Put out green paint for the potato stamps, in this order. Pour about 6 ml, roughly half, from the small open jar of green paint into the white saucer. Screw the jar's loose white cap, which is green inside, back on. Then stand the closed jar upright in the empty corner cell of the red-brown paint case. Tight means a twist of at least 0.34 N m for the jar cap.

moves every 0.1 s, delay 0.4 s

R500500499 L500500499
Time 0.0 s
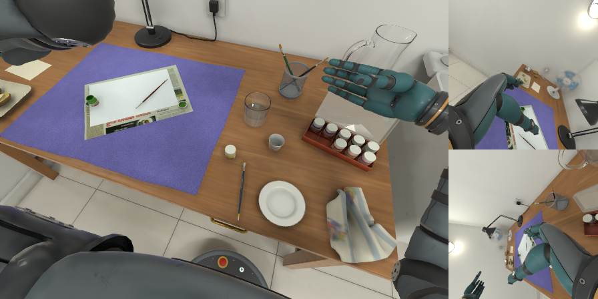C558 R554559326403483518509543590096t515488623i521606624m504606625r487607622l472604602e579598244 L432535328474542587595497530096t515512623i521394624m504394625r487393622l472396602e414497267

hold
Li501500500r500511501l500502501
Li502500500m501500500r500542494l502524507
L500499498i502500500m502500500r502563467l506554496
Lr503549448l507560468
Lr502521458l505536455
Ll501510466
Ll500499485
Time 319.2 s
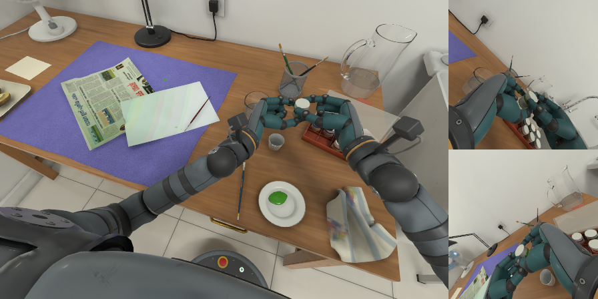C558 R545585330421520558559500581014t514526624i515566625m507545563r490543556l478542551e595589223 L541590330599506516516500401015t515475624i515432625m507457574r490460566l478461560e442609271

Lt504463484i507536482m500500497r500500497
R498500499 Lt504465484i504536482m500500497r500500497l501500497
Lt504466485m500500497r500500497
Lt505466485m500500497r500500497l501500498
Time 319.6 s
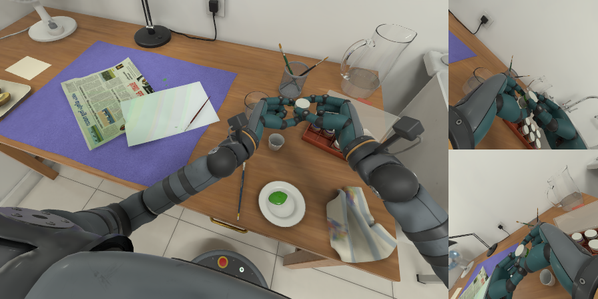C558 R545585330421520558559500581014t514526624i515566625m507545563r490543556l478542551e595589223 L541590330599506516516500401013t515473624i515434625m507457574r490460566l479461559e442609271

Rt506536485i506465484 Lm500500497r500500497l500500498
Rt506529490i505472489
Rt505523493i503478492 Lm500500497r500499497l500500498
Rt504519494i503481494
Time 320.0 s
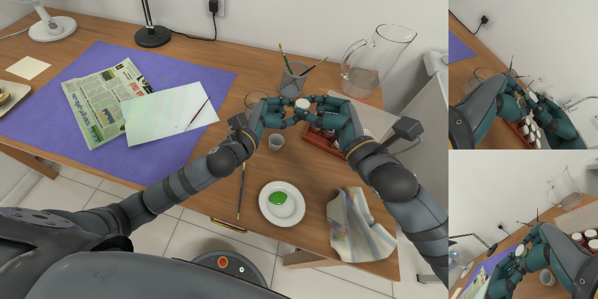C558 R545585330421520558559500581014t514527624i515566625m507545563r490543556l478542551e595589223 L541590330599506516516500401010t515471624i516435625m507456570r490460562l479461556e441609271

Rt503516496i502484496 Li506535483m500500497r500499498l500499498
R499498499t502514497i502485496
R499497499t502512497i502486496
R499496499t502508498i501490497 Lm500499499r500499499l500499499
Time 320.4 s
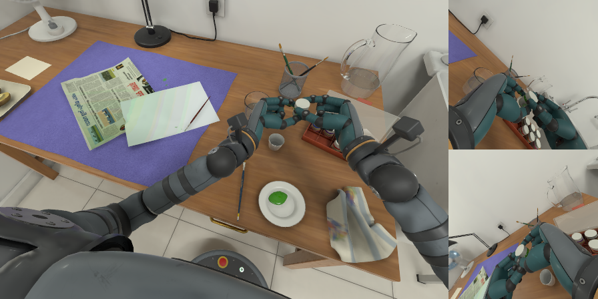C558 R545585330421520558559500581014t515526624i515566625m507545563r490543556l478542551e595589223 L541590330599506516516500401010t515471624i516435625m507456566r490460559l479461553e441609271

R498496499
Rt503509498
L499501500500500500500
hold
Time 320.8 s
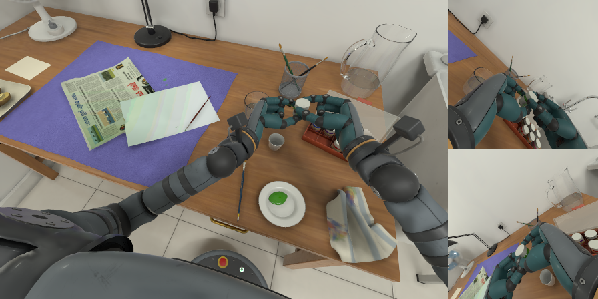C558 R545584330421520558559500581015t515526624i515567626m507545563r490543556l478542551e596589223 L541589330599506516516500401010t516471624i515435625m507456563r490459557l478460551e441609271

hold
hold
hold
hold
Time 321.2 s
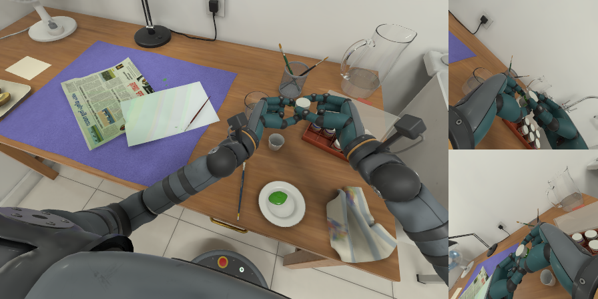C558 R545584330421520558559500581015t514526624i515568625m507545563r490543556l478542551e596589223 L541589330599505515515500401011t517471624i516435625m507455563r490458556l478459551e441609271

R499497499
R499495499
R499494499
R499494499 Lt502463483i507537482r499499500l500499500
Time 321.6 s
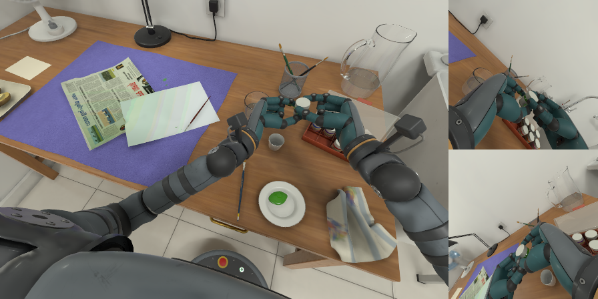C558 R544584330421520558559500581015t514526624i515568625m507545563r490543556l478542551e596589223 L541589330599505515515500401011t517471624i516435625m507455563r490458556l478459551e441609271

hold
hold
hold
hold
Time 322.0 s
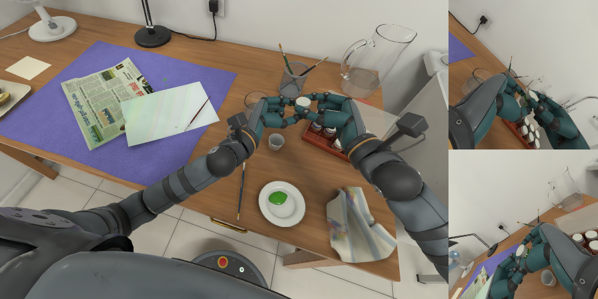C558 R544583330421520558559500581015t514526624i515568625m507545563r490543556l478542551e596588224 L541589330599505515515500401011t518471624i516436625m507455563r490458556l478459551e441609271

hold
hold
hold
Rt506509499
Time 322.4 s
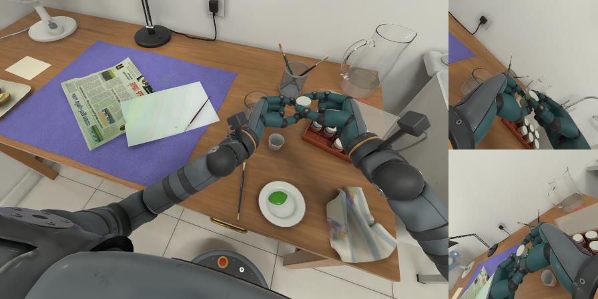C558 R544582330421520558559500581015t513526624i515568625m507545563r490543556l478542551e596588224 L541588330599505515515500401011t518471624i515436625m507455563r490457556l478458551e442609271

hold
hold
hold
hold
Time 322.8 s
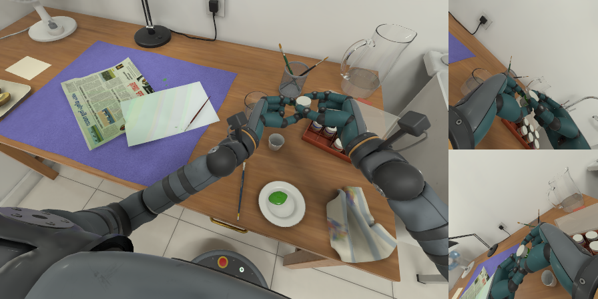C558 R544582330421520558559500581015t513526624i515568625m507545563r490543556l478542551e596588224 L541588330599505515515500401011t518471624i515436625m507455563r490457556l478458551e442609271

hold
hold
hold
hold
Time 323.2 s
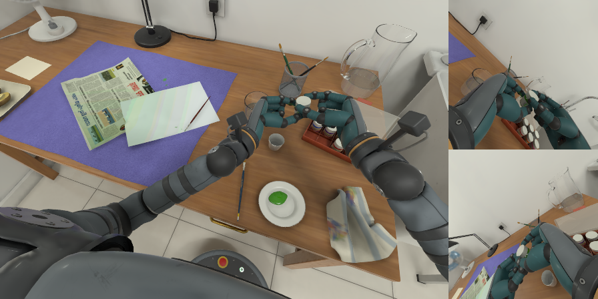C558 R544582330421520558559500581015t513526625i515568625m507545563r490543556l478542551e596588224 L541588330599505515515500401011t518471624i515436625m507455563r490457556l478458551e442609271

Lt501465485i507535484m500499500
Lt500472490i505528489r500499499
Lt499477493i504523492
Lt498481495i503519494
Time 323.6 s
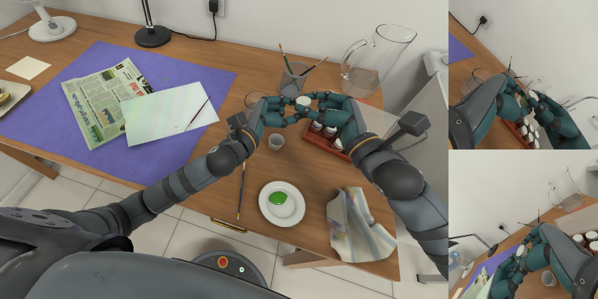C558 R544582330421520558559500581015t513526625i515568625m507545563r490543556l478542551e596588224 L541588330599505515515500401011t518471624i515436625m507455563r490457556l478458551e442609271

Lt498483495i503517495
Lt498485496i502515496
Lt497486496i501514496
Lt497488497i501513496
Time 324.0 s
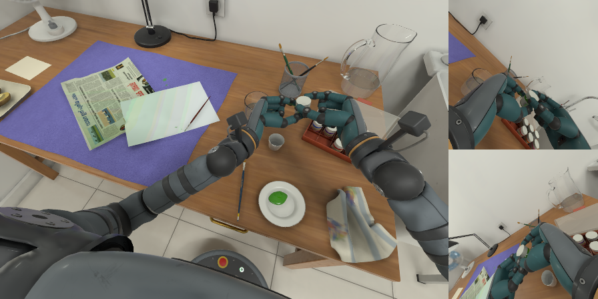C558 R544582330421520558559500581015t514526625i515568625m507545563r490543556l478542551e596588224 L541588330599505515515500401012t519472624i515436625m507455562r490457556l478458551e442609271

Li501512496
Lt497489497i502511497
hold
hold
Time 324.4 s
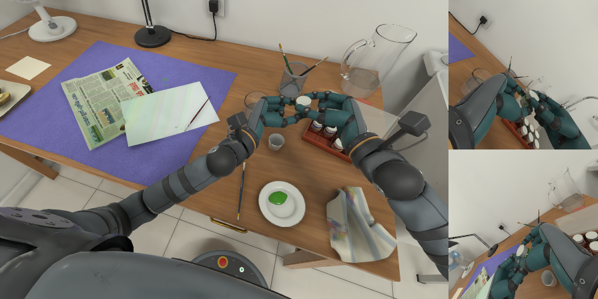C558 R544582330421520558559500581015t514526625i515568625m507545563r490543556l478542551e596588224 L541588330599505515515500401013t518473625i515435626m507455563r490456556l478458551e442609271

hold
R499501499t507513497i502486497l501500500 Lt497486496i501513496
R499504499t507514497i502485497 Li501514496
R499506499i502485496 Lt498485496i502514496
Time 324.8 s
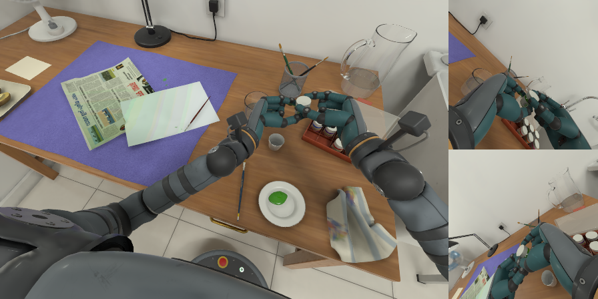C558 R544582330421520558559500581015t514526625i515568625m507545563r490543556l478542551e596588224 L541588330599505515515500401013t518473625i516435626m507455563r490456556l478458551e442609271

R499505499t505513496i502486496
R499503499
hold
Rt502513497
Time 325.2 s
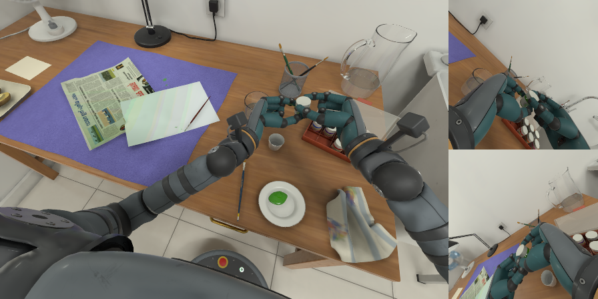C558 R545583330421520558559500581015t515526625i515568626m507545563r490543556l478542551e596589223 L541589330599505515515500401013t518473624i515435626m507455563r490456556l478458551e442609271

Rt501509498i501489498
Rt500503499i500496499
Rt501500500i500501500
Rt501499500i500501500
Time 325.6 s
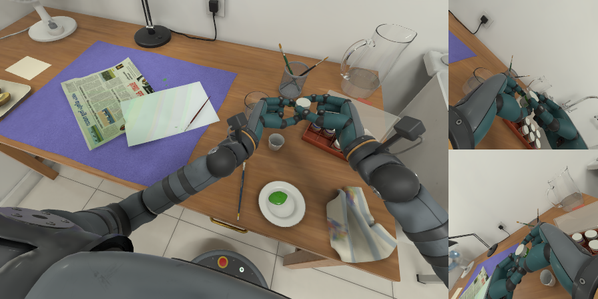C558 R545584330421520558559500581014t517527624i515568625m507545563r490543556l478542551e595589223 L541590330599506516516500401013t518473624i516435626m507455563r490456556l478458551e441609271

Rt501498500i500501500
Rt501498500i500502500
Rt500494500i500506500m500500502r500499501l500499501
Rt499493500i500507500m500499506r500500503 Lt502486497
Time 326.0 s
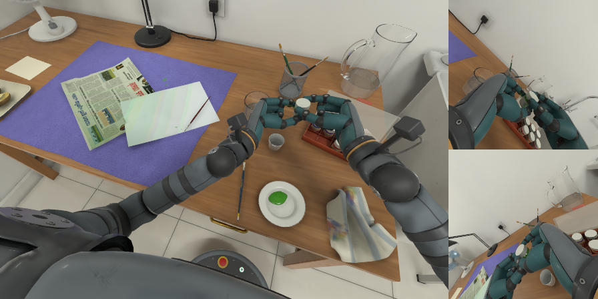C558 R545584330421520558559500581016t516526624i514569626m507545563r490543556l478542551e595589223 L541590330599506516516500401013t517473624i516435626m507455563r490456556l478458551e441609271

Rt499494500r500499505l501498505
Ri501502500m499500506r500497505l500499503
Rm499500506r500498505l501499506
Rr500499505
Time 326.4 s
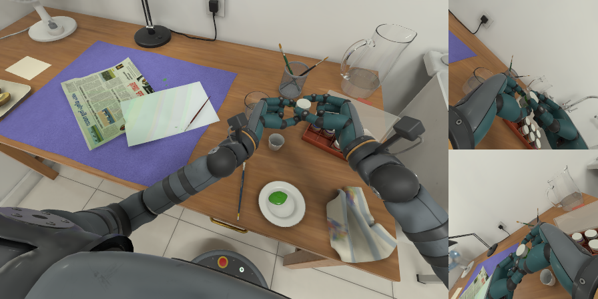C558 R545584330421520558559500581021t517523624i514573626m507545563r490543556l478542551e595589223 L541590330599506516516500401013t516472624i516435626m507455563r490456556l478458551e441609271

Rm500500503
Rl500500502
hold
Lt502485496
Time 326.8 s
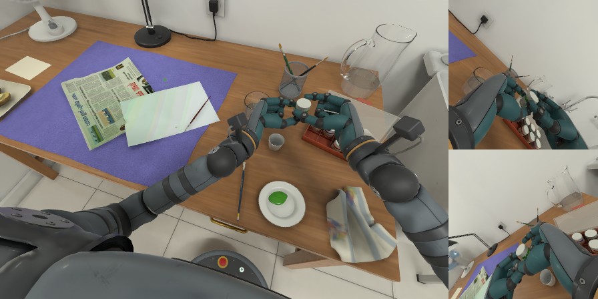C558 R545585330421520558559500581028t516517624i515577626m506544571r490540562l478540556e595589223 L541590330599506516516500401013t517473625i516435626m507455563r490456556l478458551e441609271

hold
Rt500503500i500497500
R500500500t500504500i500495499l500500499
R501501500t500502500i500497500l501500500
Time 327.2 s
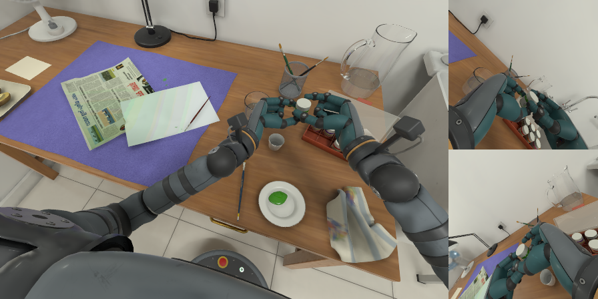C558 R545585330421520558559500581029t516517624i515577626m506544574r490540566l479539560e595589223 L541590330599506516516500401013t517473625i516435626m507455563r490456556l478458551e442609271

R501500499t499504500i499495500
Rt499504500
Ri500494500
Rt500504500i500494500
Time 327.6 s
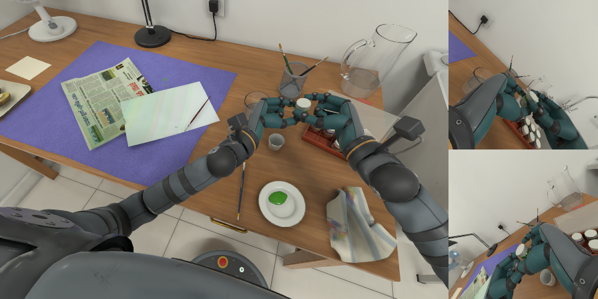C558 R545585330421520558559500581025t516519624i515575625m506544574r490540566l479539560e595589223 L541590330599506516516500401013t517473625i516435626m507455563r490456556l478458551e442609271

Rt500504500i500494500
Rt500501500i500499500
Rt500504499i501493498l500500499
Rt501510498i502488497m500500497r500500497l500500498
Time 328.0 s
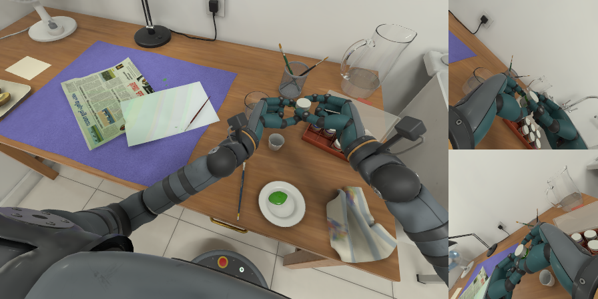C558 R545585330421520558559500581019t515523624i515570626m506544574r490540566l479539560e596589223 L541590330599506516516500401013t517473625i516435626m507455563r490456556l478458551e441609271

Rt501514496i502485495l500500497
Rm500500497r500500497
Rt501515497i502485496m500500497r500500497l500500498 Lt502485496i501514496
Rm500500497r500500497l501500498
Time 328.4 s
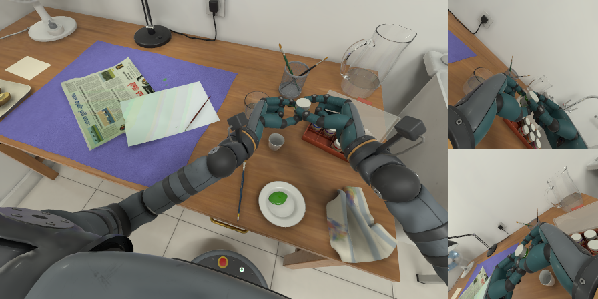C558 R545585330421520558559500581016t515524624i515567626m506544574r490540566l479539559e596589223 L541590330599506516516500401013t517473625i516435626m507455563r490456556l478458551e441609271

Rm500500497r500500497l501501498
Rm500500497r500500497l500501498
hold
Rm500500497r500501498l500500498
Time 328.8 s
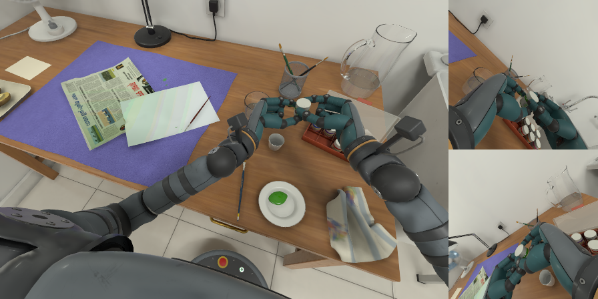C558 R545585330421520558559500581015t515525624i515566625m506544570r490540562l479539556e596589223 L541590330599506515516500401013t517473625i515435626m507455563r490456556l478458551e441609271

hold
hold
Rm500501498r499501499l500501499 Lt501492498i501507498
Lt501500500i500501500
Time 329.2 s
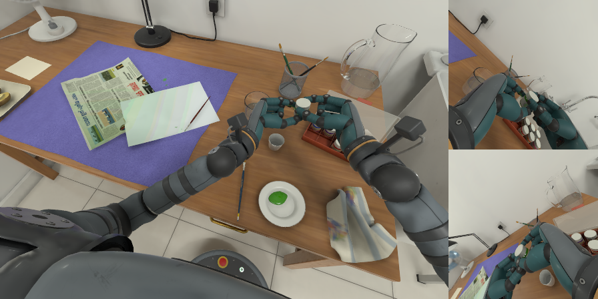C558 R545585330421520558559500581015t515525624i515567626m506544566r490540559l479540554e596589223 L541590330599506516516500401013t518473625i515435626m507455563r490456556l478458551e441609271

Lt500501500i500499500
Rr500501499l500501499 Lt500501500i500498500
Lt500502500i500498500
Lt500502500i500497500
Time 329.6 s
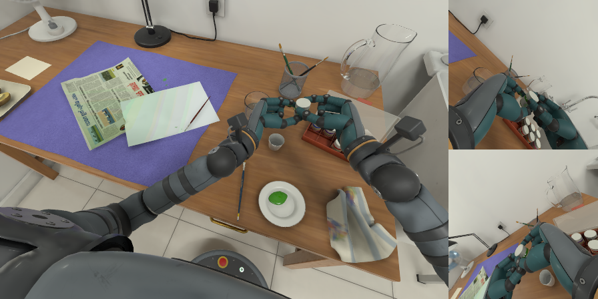C558 R545585330421520558559500581015t515525624i515567626m506544564r490541557l479541552e596589223 L541590330599506516516500401013t518473625i515435626m507455563r490456556l478458551e441609271

Lt499507500i500492500m500501504r500502504l501501503
Lt498508500i500490500m500502507r500501504l500501503
Lt498506499m500502507r500503505l501502506
Lm499500506r500502505l500501503
